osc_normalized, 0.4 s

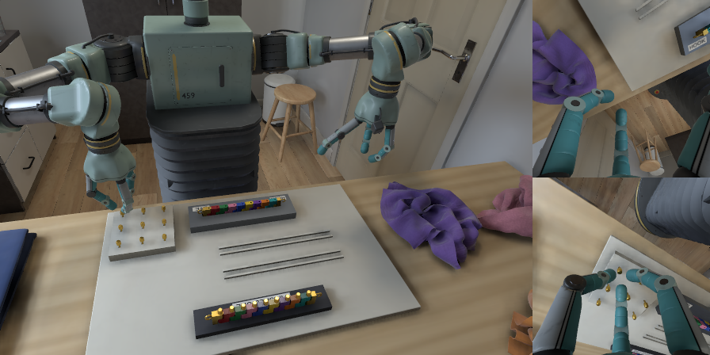R 390 -221 71, 0 0 -100, 2 100 0, 18, tips 0 -17 146, 14 9 146, -14 9 146. L 427 334 162, 0 0 -100, -1 -100 0, 86, tips 0 111 126, 18 -10 146, -18 -10 147. Base. Camera 987 -84 584, -75 24 -62, 26 96 6

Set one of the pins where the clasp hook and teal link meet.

[-0.004, -0.024, -0.115, 0.000, 0.000, 0.000, 0.74, 0.000, 0.000, 0.000, 0.000, 0.000, 0.000, 0.000, 0.000, 0.000, 0.000, 0.000, 0.000, 0.000, 0.000, 0.000, -0.21, 0.000, 0.000, 0.000, 0.000, 0.000, 0.000, 0.000, 0.000, 0.000, 0.000, 0.000, 0.000]
